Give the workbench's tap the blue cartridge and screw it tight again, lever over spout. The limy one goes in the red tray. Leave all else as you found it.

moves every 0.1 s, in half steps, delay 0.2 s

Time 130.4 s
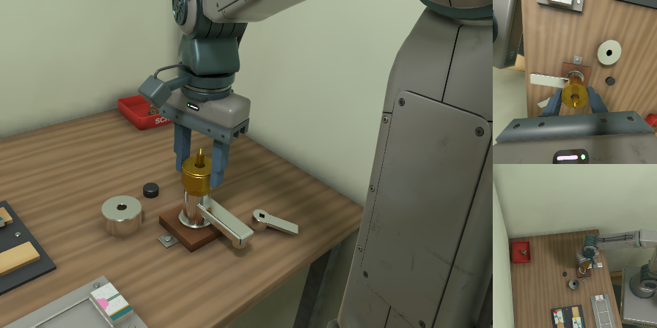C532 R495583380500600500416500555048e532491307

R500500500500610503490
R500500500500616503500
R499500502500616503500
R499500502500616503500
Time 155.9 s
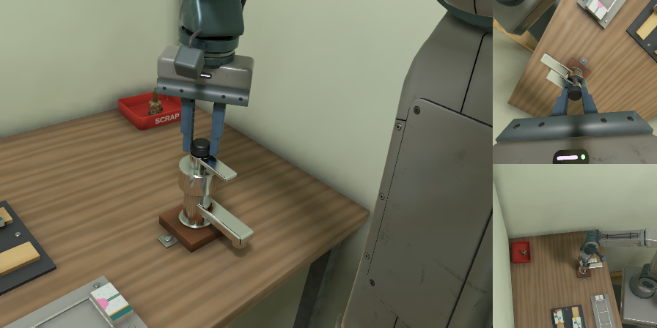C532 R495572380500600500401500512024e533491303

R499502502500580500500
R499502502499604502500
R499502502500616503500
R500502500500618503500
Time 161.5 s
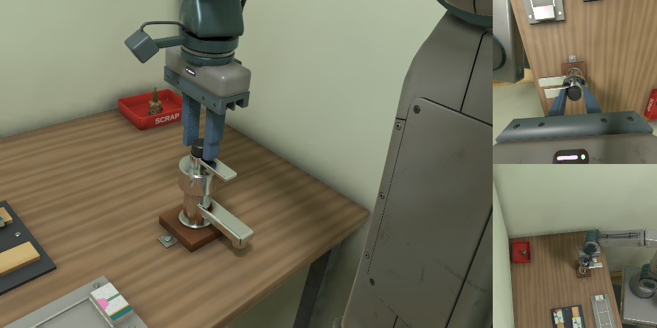C532 R495572380500600500418500558032e533491304

R498500499500420500500
R500500500500452500467
R500500500500484500500
R501500498500510500500
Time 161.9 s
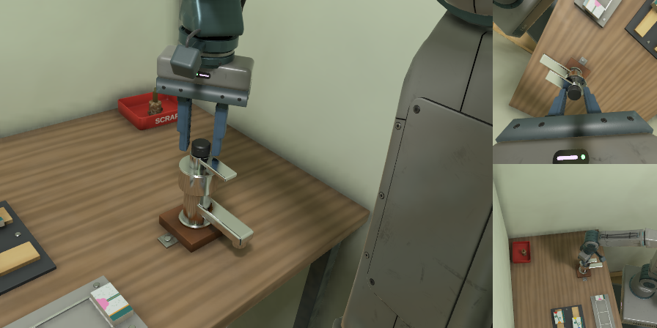C532 R495572380500600500400500505031e533491304

R500500500500552500500
R500500500499590502500
R500500500499612502500
R500500500499616502500
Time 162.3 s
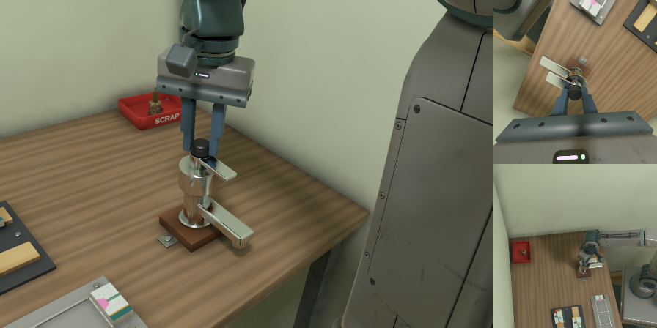C532 R495572380500600500406500535024e533491304

R500500500499614502500
R500500500499614502500
R500500500499614502500
R500500500499616502500
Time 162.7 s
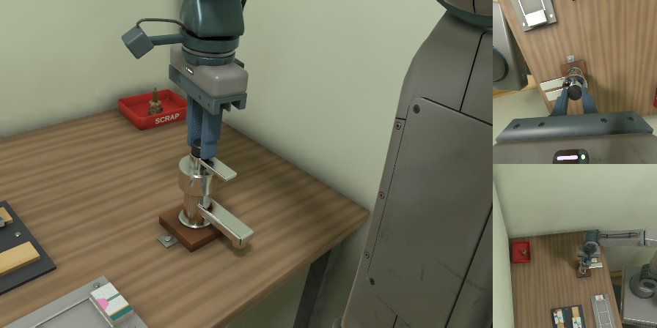C532 R495572380500600500460500592024e533491304

R499500502499616502500
R499500502500614500500
R499500502500614500500
R499500502499614502500
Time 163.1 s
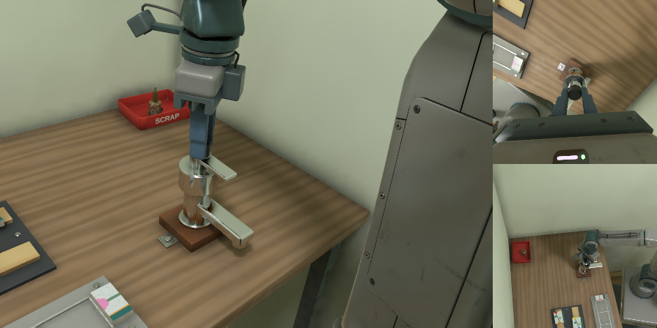C532 R495572380500600500538500592024e533491304

R499500502500616503500
R499500502500616503500
R499500502500614503500
R499500502499614502500
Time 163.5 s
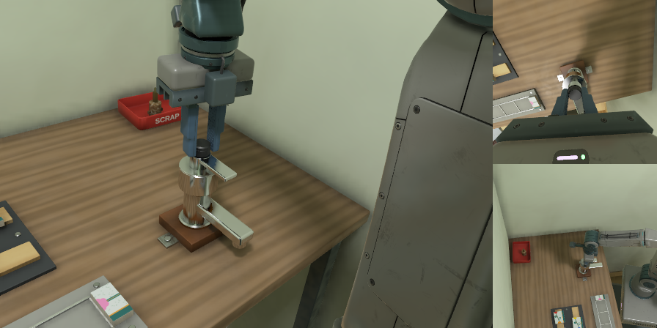C532 R495572380500600500593499536024e533491304

R499500502500614503500
R499500502500616503500
R499500502500616503500
R499500502500614503500
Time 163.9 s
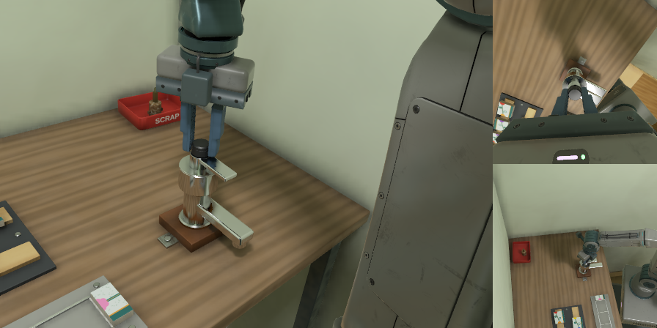C532 R495572380501600500591499458024e533491304

R500500500500614503500
R500500500500614503500
R500500500500616503500
R500500500502616501500
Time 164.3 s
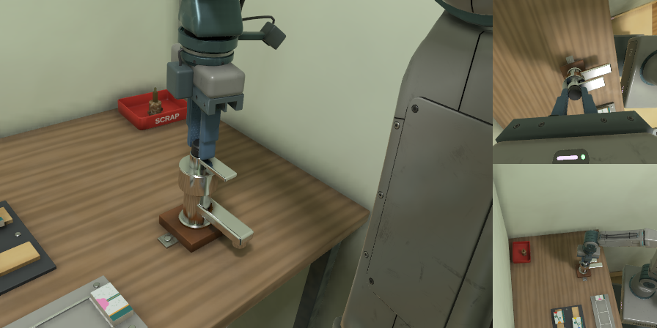C532 R495572380501600500533499406024e533491304

R500500500502614501500
R500500500502606501500
R500500500502570501500
R500500500500530500500
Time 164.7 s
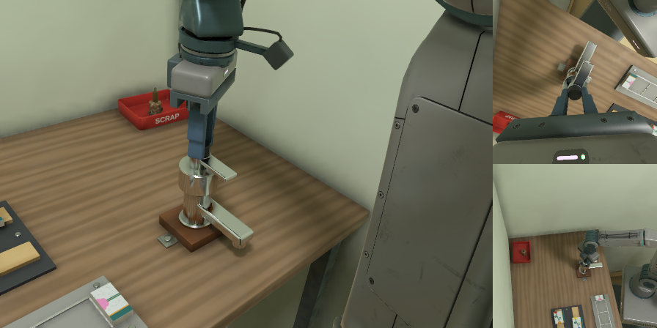C532 R495572380500600500457500410024e533491304

hold
hold
R500500500500488500510
R500500500500470500508
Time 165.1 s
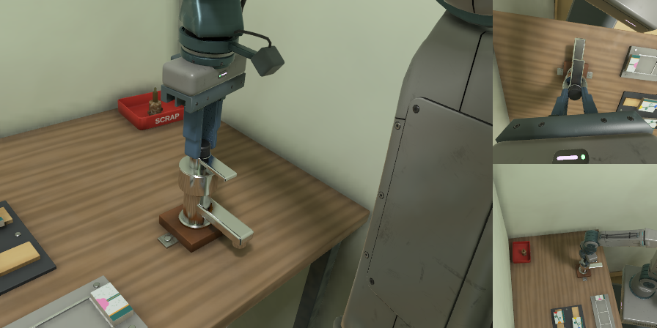C532 R495572380500600500445500417024e533491304

R500500500500438500500
R500500500500410500500
R500500500501392498500
R500500500501388498500
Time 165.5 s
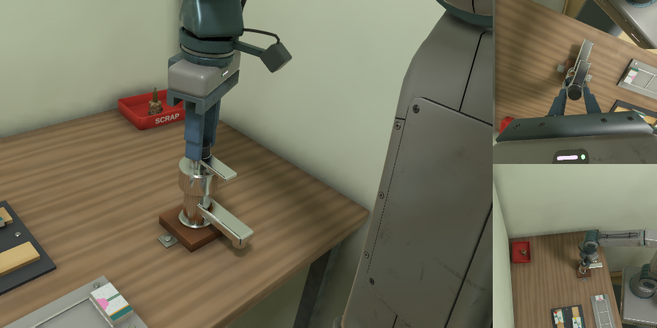C532 R495572380500600500481500402032e533491304

R500500500501388498500
R500498500500388500500
R500498500500388500500
R500500500500388500500
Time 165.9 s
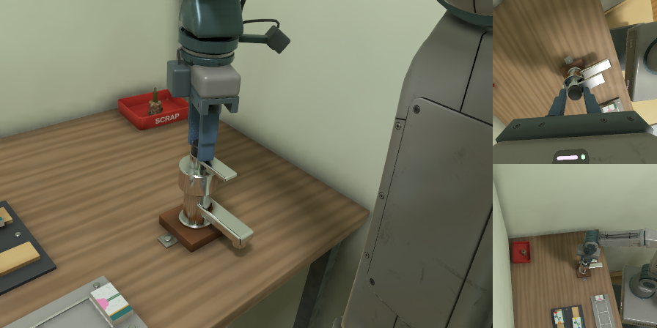C532 R495572380500600500556500417032e533491304

R500500500501390498500
R502500501501390498500
R502500501501388498500
R500500500501388498500
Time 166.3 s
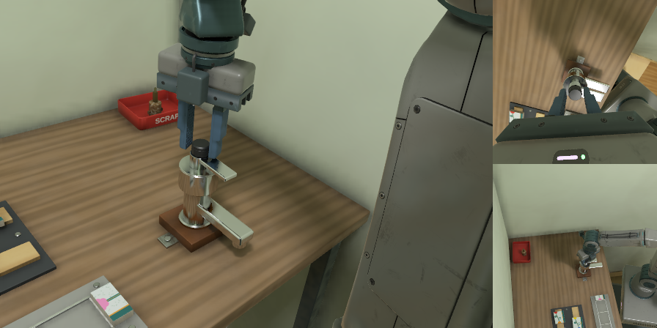C532 R495572380500600500598500480032e533491304

R500500500501388498500
R501500498498388499500
R500500500498388499500
R500500500501388498500
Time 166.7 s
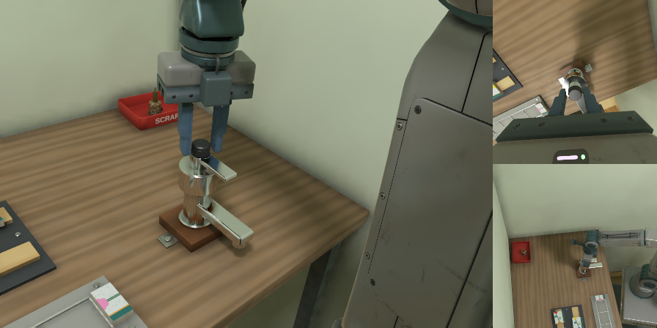C532 R495572380500600500583500555032e533491304

R500500500501388498500
R500500500501388498500
R500500500500388500500
R500500500500390500500
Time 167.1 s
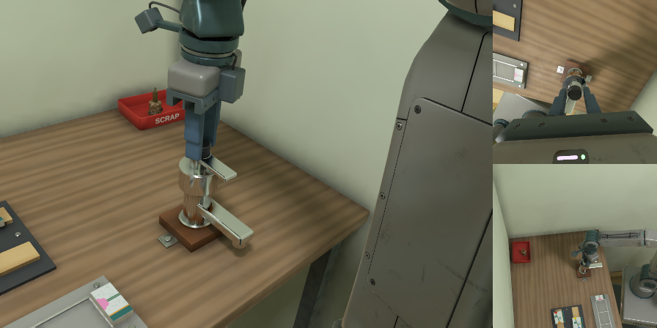C532 R495572380500600500520500598032e533491304

R500500500501390498500
R500500500501388498500
R500500500500388500500
R500500500500388500500
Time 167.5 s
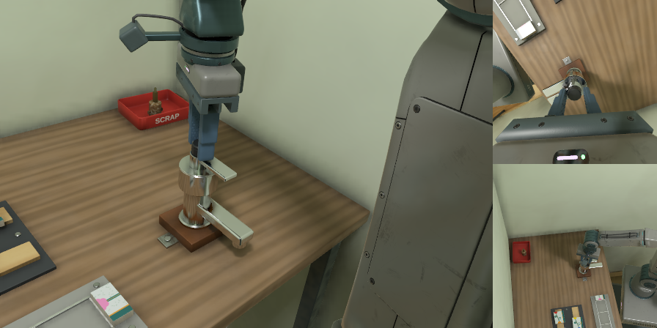C532 R495572380500600500445500584032e533491304

R500500500501388498500
R500500500501394498500
R500500500500420500500
R502500501500452500467
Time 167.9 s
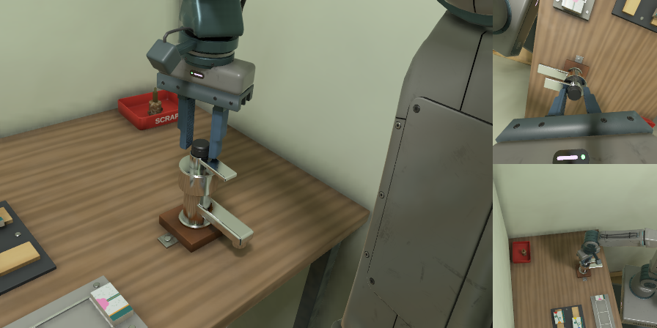C532 R495572380500600500402500521032e533491304

R500500500500484500500
R500500500500510500500
R500500500500552500500
R500500500500590500500
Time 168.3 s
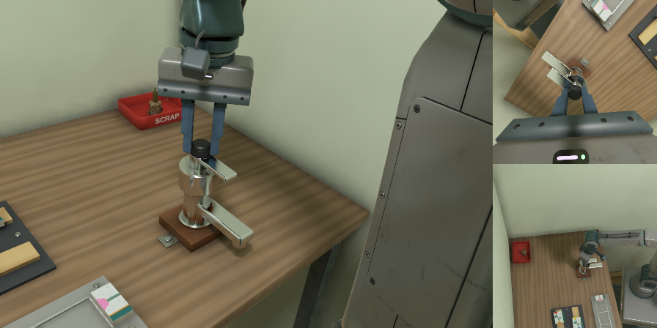C532 R495572380500600500400500504025e533491304

R500500500499612502500
R500500500499616502500
R498500499500616503500
R498500499500616503500
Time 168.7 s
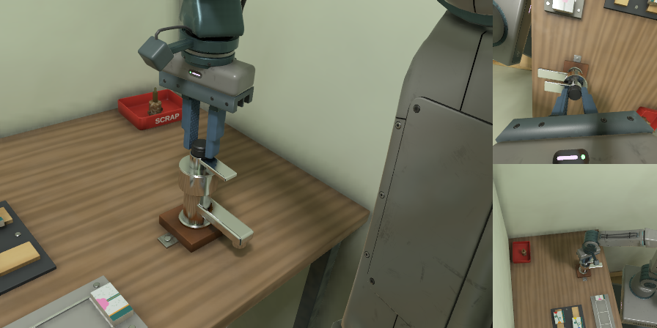C532 R495572380500600500426500567025e533491304

R498500499500616503500
R500500500499614502500
R499500502499614502500
R499500502500616500500
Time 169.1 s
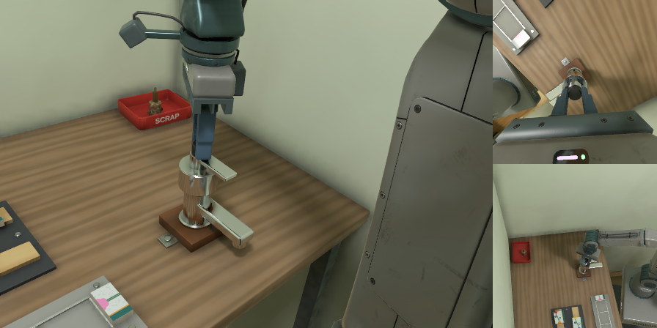C532 R495572380500600500498500600025e533491304

R499500502499616502500
R499500502499616502500
R499500502500614503500
R499500502500614503500
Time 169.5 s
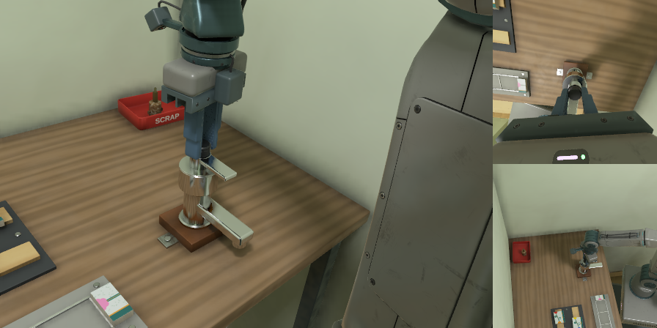C532 R495572380500600500571500571025e533491304

R499500502499616502500
R499500502499616502500
R499500502500616503500
R499500502500616503500
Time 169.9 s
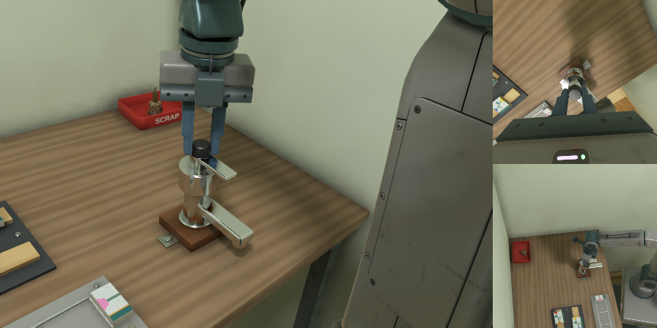C532 R495572380501600500600499498025e533491304

R499500502500616503500
R499500502500614503500
R499500502500614503500
R500500500500616503500
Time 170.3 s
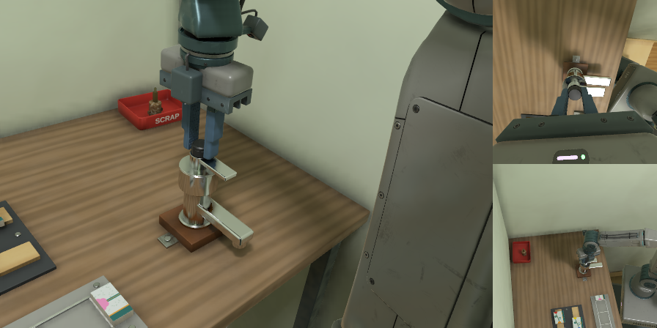C532 R495572380501600500568499426025e533491304

R500500500500616503500
R500500500502616501500
R500500500502614501500
R500500500502608501500
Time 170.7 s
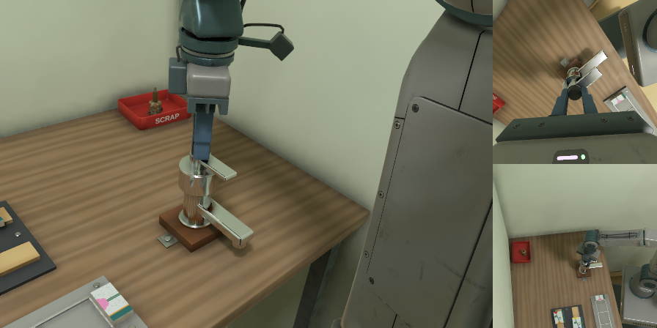C532 R495573380500600500493500400025e533491304

R500500500500570500500
R500500500500530500500
hold
hold
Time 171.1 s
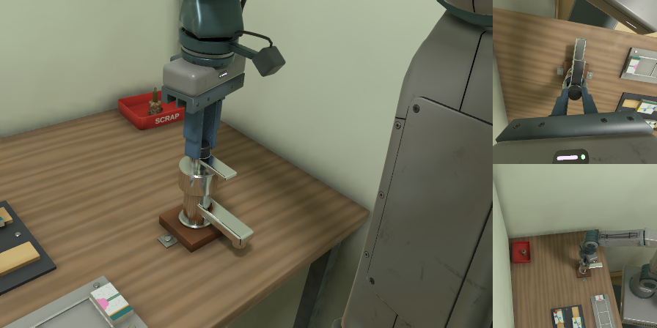C532 R495573380500600500445500416025e533491304

R500500500500488500510
R500500500500470500508
R500500500500438500500
R500500500500410500500
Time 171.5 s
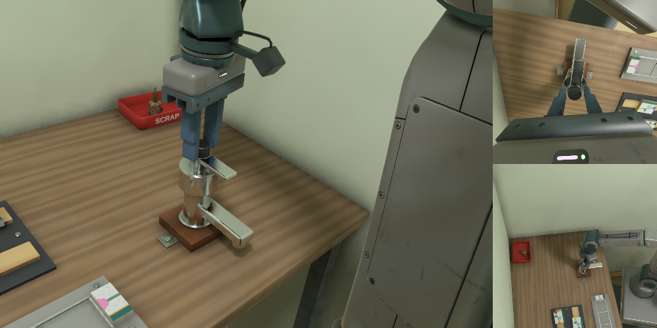C532 R495573380500600500453500412033e533491304

R500500500501394498500
R500500500501390498500
R500498500500390500500
R502498501500390500500
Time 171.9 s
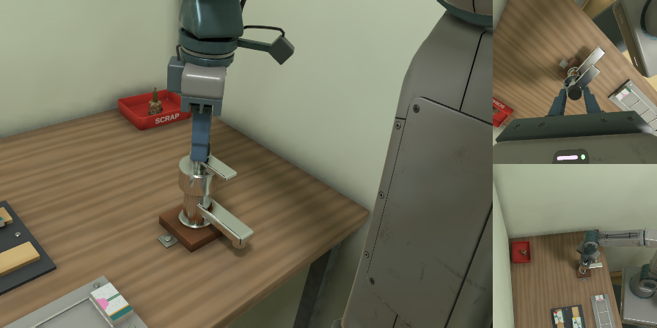C532 R495573380500600500519500402033e533491304

R502500501500390500500
R500500500501388498500
R500500500501388498500
R500500500501390498500
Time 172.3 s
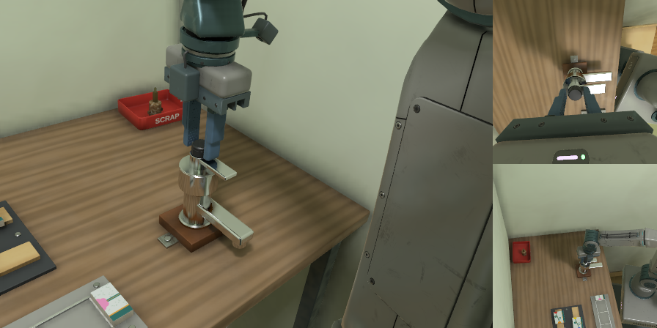C532 R495572380500600500582500443033e533491304

R501500498500390500500
R500500500500390500500
R500500500501390498500
R500500500501390498500
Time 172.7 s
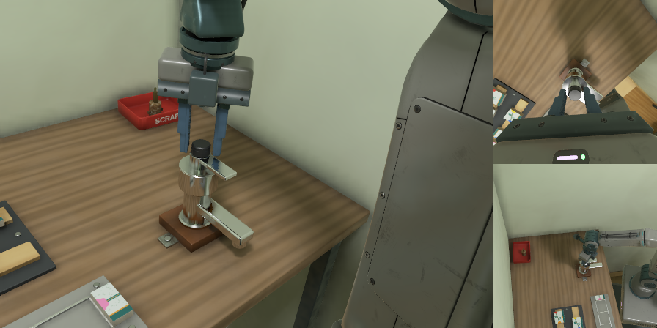C532 R495572380500600500599500517033e533491304

R500500500501390498500
R500500500501390498500
R500500500501388498500
R500500500500394500500
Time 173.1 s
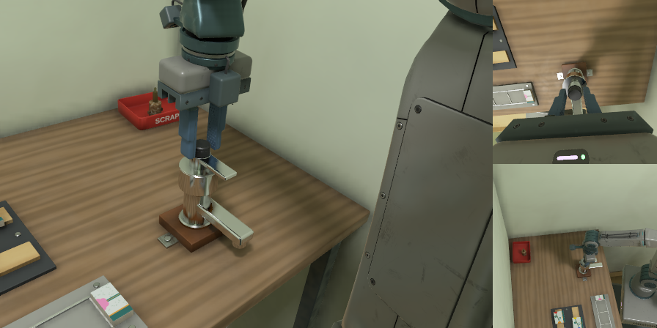C532 R495572380500600501559500581033e533491304

R500500500500420500500
R500500500500452500467
R500500500501484498500
R500500500500510500500
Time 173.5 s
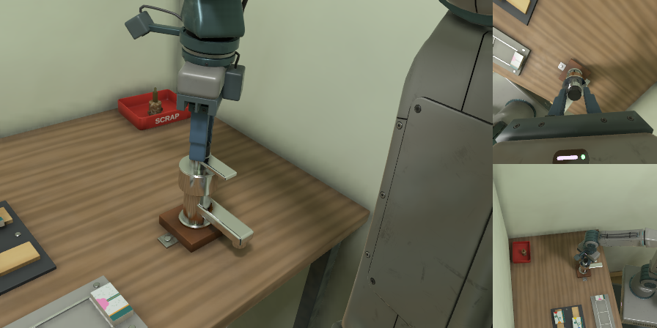C532 R495573380499600500505500600028e533491304

R500500500500550500500
R500500500500586500500
R500500500500606500500
R500500500499608502500
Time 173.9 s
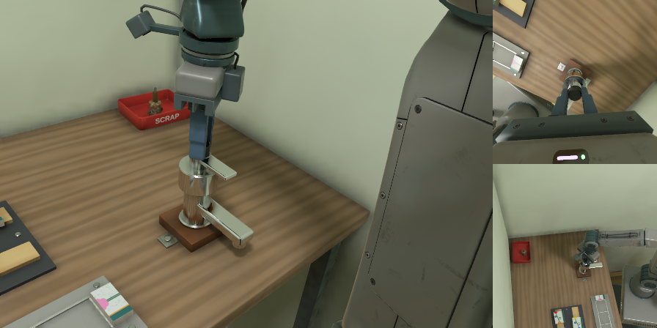C532 R495573380500600500534500594024e533491304

R500500500499608502500
R500500500499608502500
R500500500499610502500
R500500500499610502500
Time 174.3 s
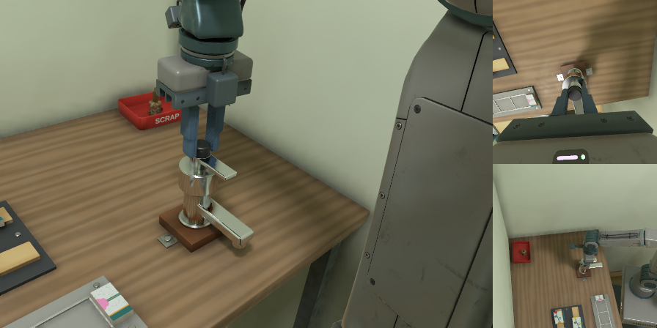C532 R495573380501600501589499545024e533491304

R500500500500608503500
R500500500500608503500
R500500500499608504500
R498500499499608504500
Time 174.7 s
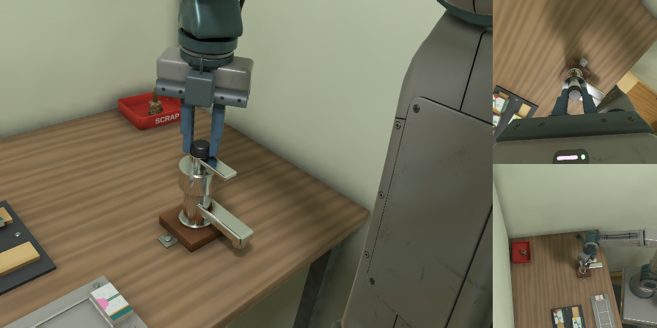C532 R495573380501600500596499470024e533491304

R498500499500608503500
R498500499500608503500
R498500499500610503500
R500500500500606503500
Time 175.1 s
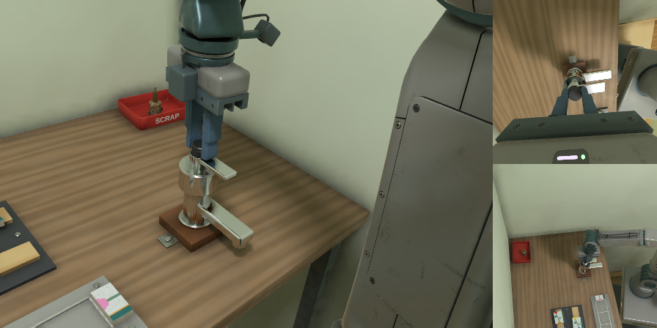C532 R495573380501600500549499413024e533491304

R499500502502590501500
R499500502502570501500
R499500502500550500500
R499500502500536500500
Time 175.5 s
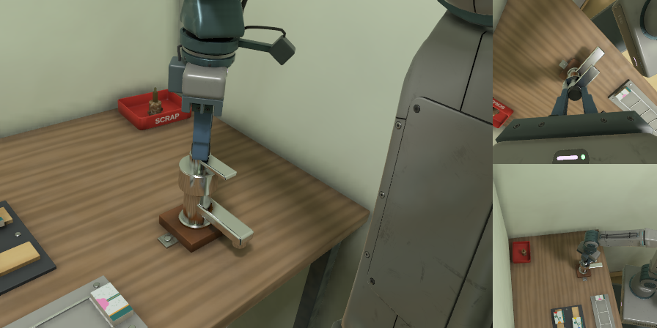C532 R495573380500600500488500401024e533491304

R499500502500522500500
hold
hold
R499500502502500501515
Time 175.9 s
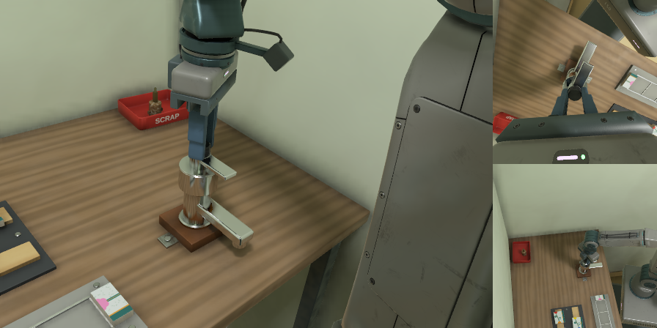C532 R495573380500600500472500404024e533491304

hold
hold
hold
R500500500500500500500
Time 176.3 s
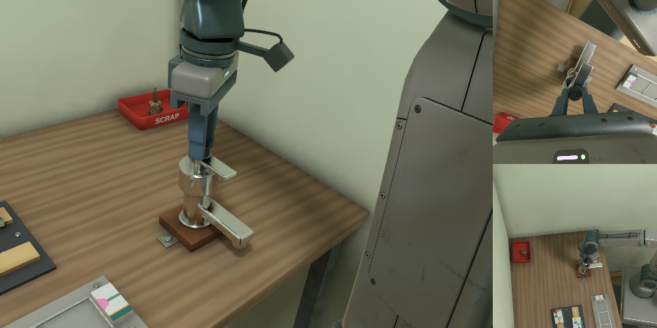C532 R495573380500600500472500404038e533491304

hold
R500496500500500500537
R500482500
R500464500
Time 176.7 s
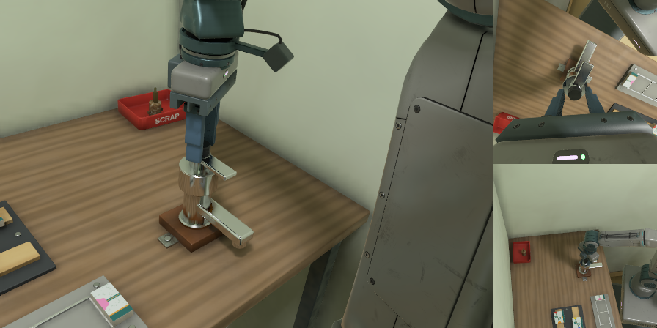C532 R495572380500600500472500404069e533491304

R500438500
R500418500
R501418498
R501434498
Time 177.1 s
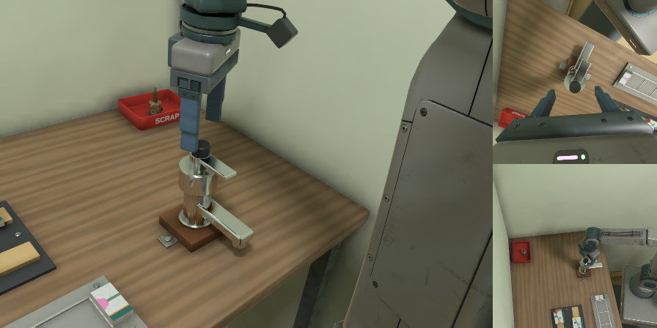C532 R495561380500600500472500404076e534490302

R500454500
R500472500
R500488500
R500496500
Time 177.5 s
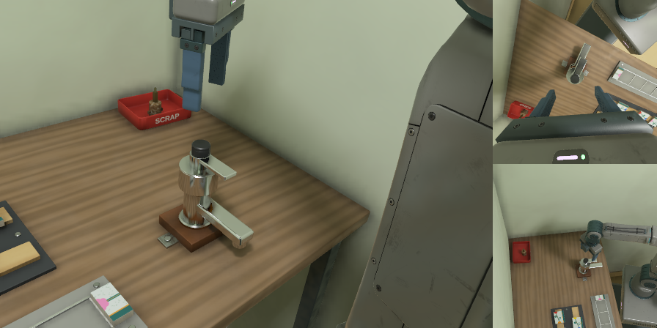C532 R495551380500600500472500404076e534490301

hold
hold
hold
hold
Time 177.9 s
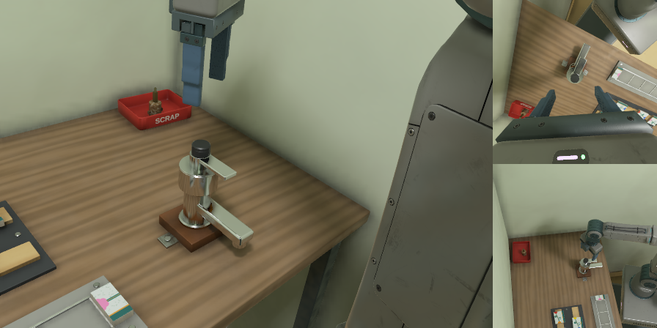C532 R495550380500600500472500404076e534490301

hold
hold
hold
hold
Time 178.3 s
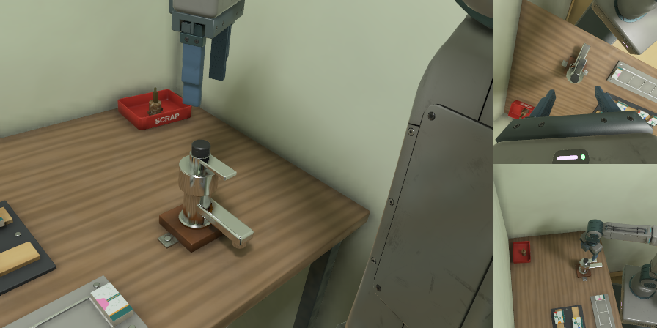C532 R495550380500600500472500404076e534490301

hold
hold
hold
hold
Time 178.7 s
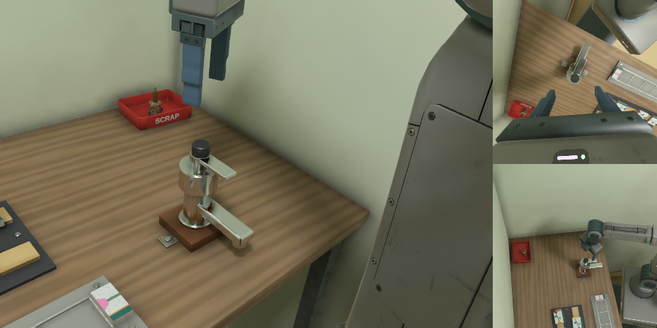C532 R495550380500600500472500404076e534490301

done
